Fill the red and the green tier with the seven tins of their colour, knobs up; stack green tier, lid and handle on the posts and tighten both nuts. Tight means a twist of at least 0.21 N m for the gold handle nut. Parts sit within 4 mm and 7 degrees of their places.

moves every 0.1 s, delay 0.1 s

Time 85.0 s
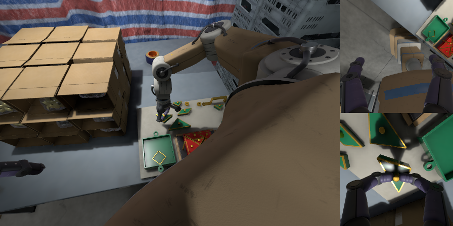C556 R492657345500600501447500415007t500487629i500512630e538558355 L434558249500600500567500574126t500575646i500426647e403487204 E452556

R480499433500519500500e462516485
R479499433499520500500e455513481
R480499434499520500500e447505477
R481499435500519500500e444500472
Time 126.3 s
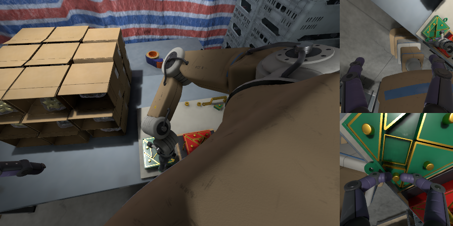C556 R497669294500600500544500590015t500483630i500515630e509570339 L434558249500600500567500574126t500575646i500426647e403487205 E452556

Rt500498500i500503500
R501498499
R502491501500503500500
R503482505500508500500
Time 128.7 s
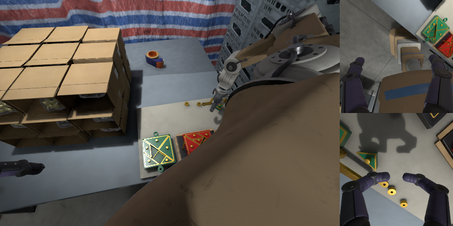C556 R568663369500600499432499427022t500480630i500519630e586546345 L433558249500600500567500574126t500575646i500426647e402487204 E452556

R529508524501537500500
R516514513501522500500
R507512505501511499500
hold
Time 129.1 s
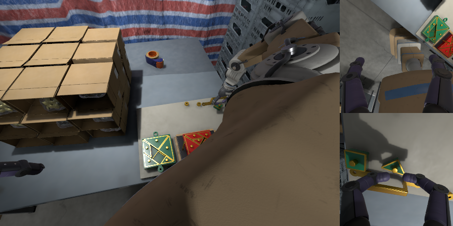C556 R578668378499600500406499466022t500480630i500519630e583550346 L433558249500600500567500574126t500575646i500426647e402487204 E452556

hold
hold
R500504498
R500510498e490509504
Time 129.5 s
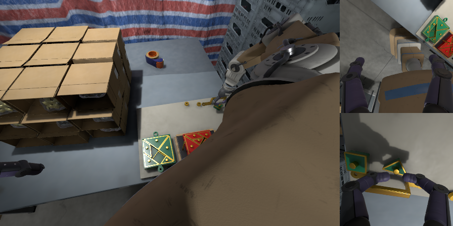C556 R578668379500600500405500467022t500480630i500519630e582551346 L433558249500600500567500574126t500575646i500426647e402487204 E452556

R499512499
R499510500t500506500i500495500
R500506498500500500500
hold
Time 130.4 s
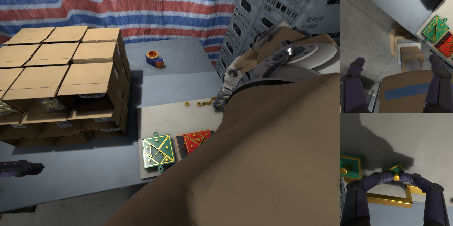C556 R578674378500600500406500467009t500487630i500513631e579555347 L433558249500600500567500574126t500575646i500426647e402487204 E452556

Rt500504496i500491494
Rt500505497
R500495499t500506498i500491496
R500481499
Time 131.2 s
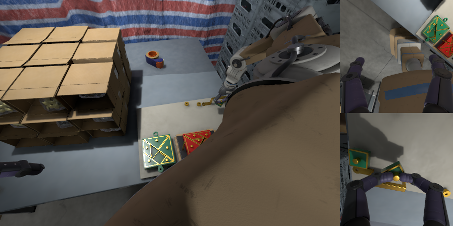C556 R576662377500600501408500462008t500487629i500512630e585547345 L433558249500600500567500574126t500575646i500426647e402487204 E452556

R462488470499480500500
R453495463499477500500
R446497458499474500500
R445498457500474500500
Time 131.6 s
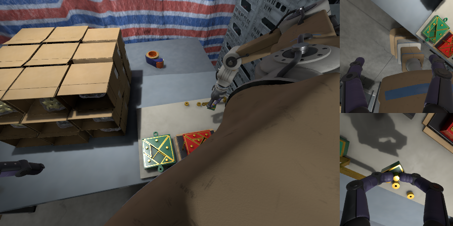C556 R560657364500600500423500436008t500487629i500512630e588544344 L433558249500600500567500574126t500575646i500426647e402487204 E452556

R444498456500473500500
R444499456500473500500e464514518
R444499456499473500500e453516519
R443498457499473500500e446518517
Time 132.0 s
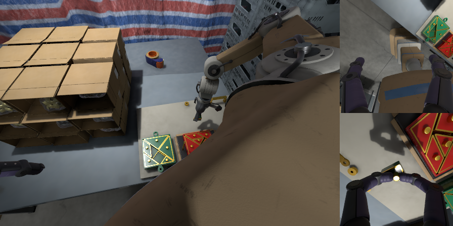C556 R536657347500600501454501411008t500487629i500512630e578548349 L433558249500600500567500574126t500575646i500426647e402487204 E452556

R445498457499474500500e440520512
R445498456500474500500e433519508
R444498456500473500500e426518501
R445499456500473500500e425516493
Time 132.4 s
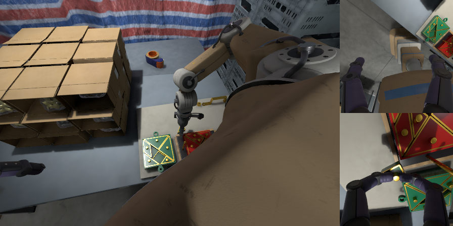C556 R515657331500600500487500401008t500487629i500512630e553556355 L433558249500600500567500574126t500575646i500426647e402487204 E452556

R446499457500474500500e426512485
R446499457500474500500e429509478
R448500459500475500500e435507473
R462506469500482501500
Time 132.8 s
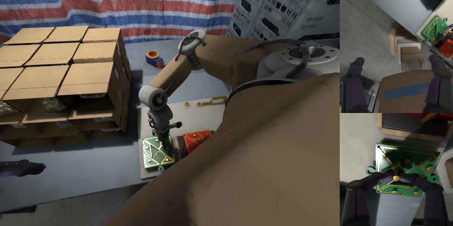C556 R489658312500600500530500405008t500487629i500512630e522562349 L434558249500600500567500574126t500575646i500426647e403487205 E452556

R477511481500488501500
R491509491
hold
hold
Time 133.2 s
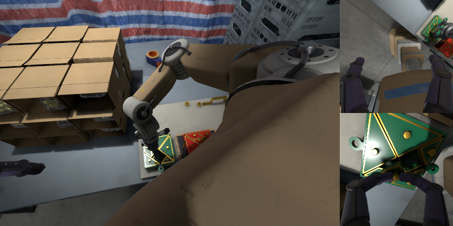C556 R481661305500600500544500410008t500487629i500512630e509565342 L434558249500600500567500574126t500575646i500426647e403487205 E452556

hold
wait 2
R501499500
hold
R501499500
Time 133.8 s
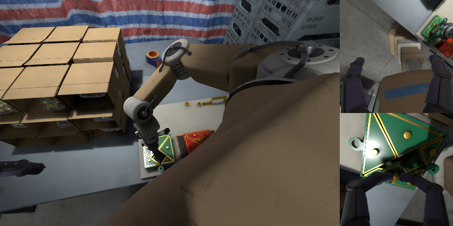C556 R481661305500600500544500410008t500487629i500512630e509565342 L434558249500600500567500574126t500575646i500426647e403487205 E452556

hold
hold
R501499499500501500500
R502501500500503500500
R502502500500503500500
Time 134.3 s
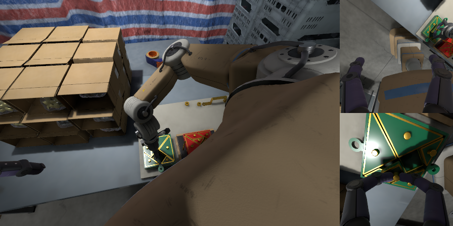C556 R481661305500600500543500410008t500487629i500512630e510565342 L434558249500600500567500574126t500575646i500426647e403487205 E452556

R501503499
R501503499
R501504500
R500504501
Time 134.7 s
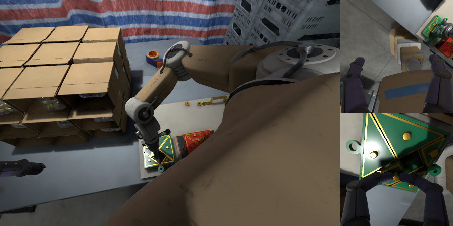C556 R481663305500600500541500409008t500487629i500512630e510567342 L434558249500600500567500574126t500575646i500426647e403487205 E452556

R499504501
R499504501
R500504500
R501504500
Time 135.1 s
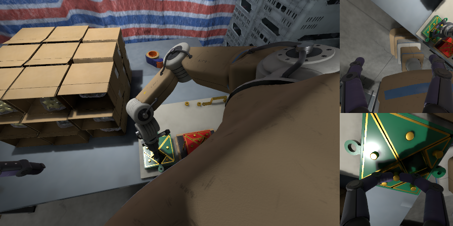C556 R481665306500600500541500409008t500487629i500512630e510568341 L434558249500600500567500574126t500575646i500426647e403487205 E452556

R501504500
R500504500
R500504499
R501503499
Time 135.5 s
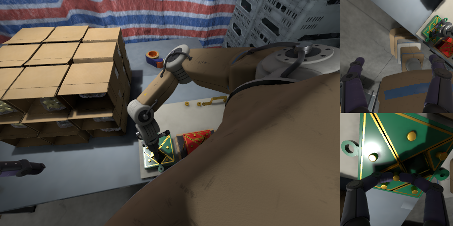C556 R481668306500600500541500409008t500487629i500512630e511569341 L434558249500600500567500574126t500575646i500426647e403487205 E452556

hold
hold
hold
Rt500503498i500494497
Rt500501500i500499500
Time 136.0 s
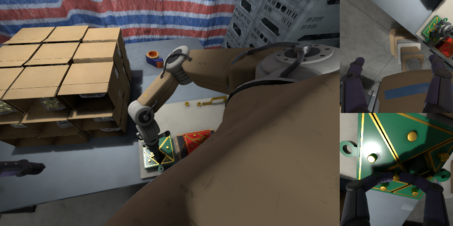C556 R481669306500600500541500409008t500487629i500512630e511570341 L434558249500600500567500574126t500575646i500426647e403487205 E452556

Rt500498500i500502500
Rt500496500i500504500
Rt500494501i500506500
Rt500494500i500506500
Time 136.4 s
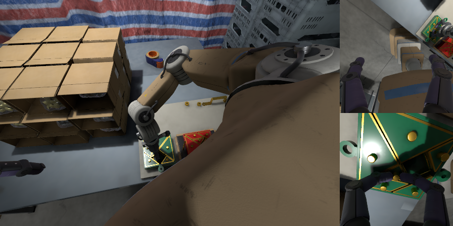C556 R481669306500600500541500409012t500485630i500514631e511570341 L434558249500600500567500574126t500575646i500426647e403487205 E452556

Rt500497500i500504500
hold
hold
hold
R501495500500501500500
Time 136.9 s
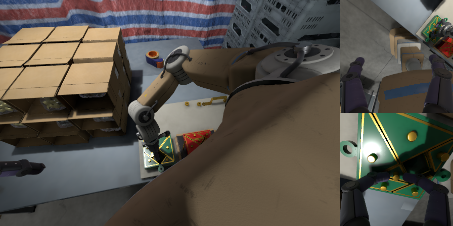C556 R481669306500600500541500409022t500480630i500519631e511570341 L434558249500600500567500574126t500575646i500426647e403487205 E452556

R504486501500503500500
R512481506500506500500
R527485517500512500500
R542492527500518500500
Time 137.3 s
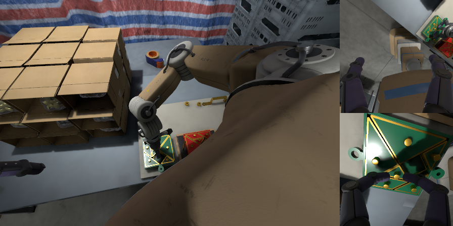C556 R484664308500600500535500406022t500480630i500519630e513567343 L434558249500600500567500574126t500575646i500426647e403487205 E452556

R553497533500522500500e557490525
R556499536500523500500
R558499537500525500500
R558499536500525499500
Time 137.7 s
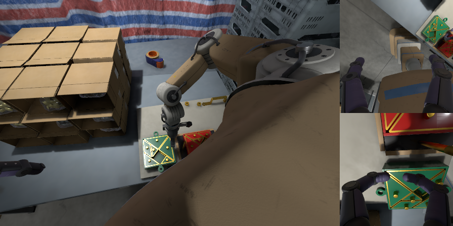C556 R506663322499600500504500400022t500480630i500519630e535563352 L434558249500600500567500574126t500575646i500426647e403487204 E452556

R557499536500524499500
R556498535500524500500
R557498536500524500500
R557499536500524500500
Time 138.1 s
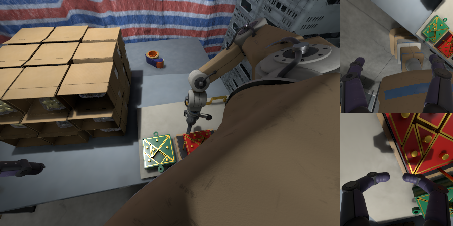C556 R530662338500600500468500405022t500480630i500519630e564556353 L434558249500600500567500574126t500575646i500426647e402487204 E452556

R557499536500524500500
R556498536500524500500
R557498536500524500500
R557498536501521500500
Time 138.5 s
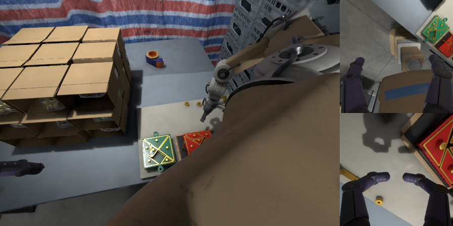C556 R553663353500600499437500422022t500480630i500519630e583548346 L433558249500600500567500574126t500575646i500426647e402487204 E452556

R557498536501513500500
R556498535501505500500
R557498535
R556499534
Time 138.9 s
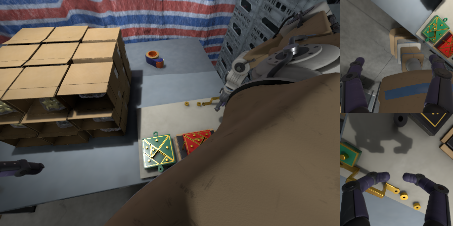C556 R578663369500600500425500433022t500480630i500519630e589544343 L433558249500600500567500574126t500575646i500426647e402487204 E452556

R552500533500500500500
R545504529
R529511518
R514514508
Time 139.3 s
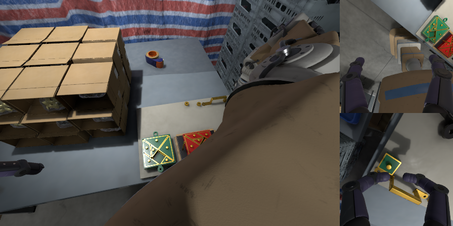C556 R598664382499600499425499433022t500480630i500519630e586550344 L433558249500600500567500574126t500575646i500426647e402487204 E452556

R505509502
hold
hold
hold
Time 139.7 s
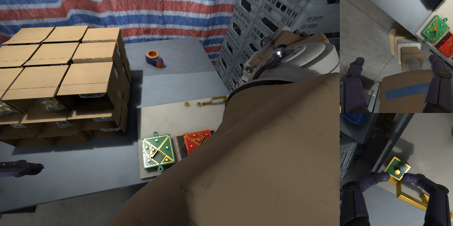C556 R600668384500600499425499433022t500480630i500519630e582557344 L433558249500600500567500574126t500575646i500426647e402487204 E452556

hold
hold
R499497498
hold
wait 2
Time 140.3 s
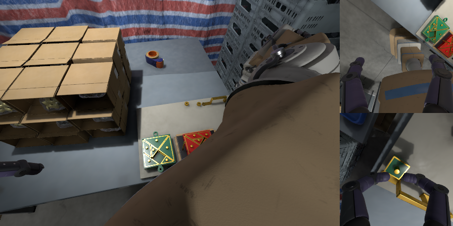C556 R600668384500600500425500433022t500480630i500519630e582556344 L433558249500600500567500574126t500575646i500426647e402487204 E452556

R499504498
R499510498
R499512498
R499510498t500506500i500495500
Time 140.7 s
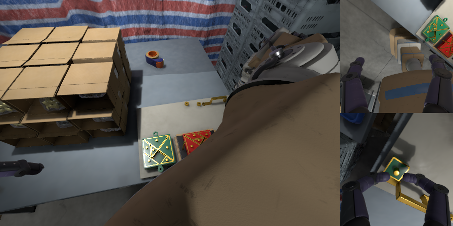C556 R600670383500600500425499433022t500480630i500519630e581559344 L433558249500600500567500574126t500575646i500426647e402487204 E452556

R499505498
R500501498i500495500
Rt500503500i500495500
Ri500495500
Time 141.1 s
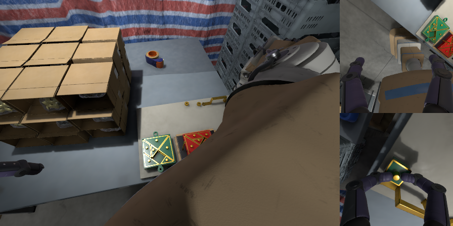C556 R600674383500600500425499433012t500486630i500515631e579563343 L433558249500600500567500574126t500575646i500426647e402487204 E452556

Rt500503500i500499500
Rt500500499i500497498
Rt500502498i500494496
R500496499t500504496i500490494
R500482499
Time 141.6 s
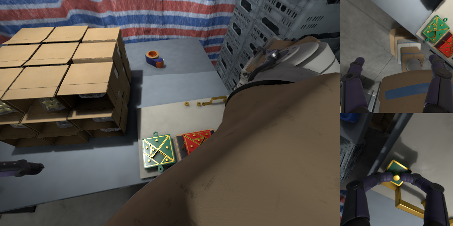C556 R600674383500600500425500433010t500487630i500513631e579563344 L433558249500600500567500574126t500575646i500426647e402487204 E452556

R499467498t500506497i500491496
R494462494500498500500
R487465489500496500500
R476476481500494500500
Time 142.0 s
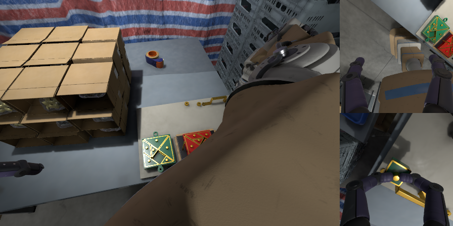C556 R599663383500600500426500433008t500487629i500511630e585551344 L433558249500600500567500574126t500575646i500426647e402487204 E452556

R464485474499492500500
R454493467499491500500
R448497463499490500500
R445498461500490501500
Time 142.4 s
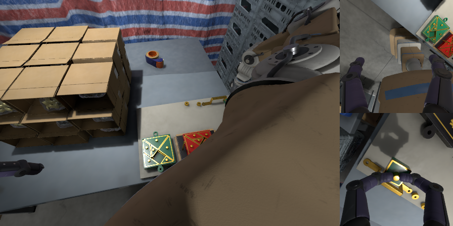C556 R585657373501600500433501425007t500487629i500512630e592541340 L433558249500600500567500574126t500575646i500426647e402487204 E452556

R445498461500490501500
R445498460499490501500
R444499459499489500500
R444499460499489500500
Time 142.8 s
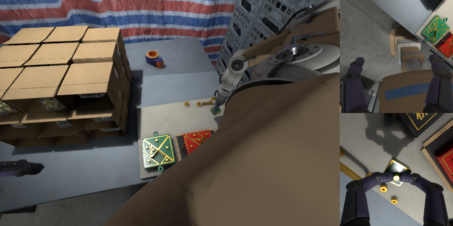C556 R562657358500600501445501416007t500487629i500512630e591542342 L433558249500600500567500574126t500575646i500426647e402487204 E452556

R444499460500490500500
R445498461500490501500e462521518
R444498460500490500500e451523520
R445498461499490500500e442524517
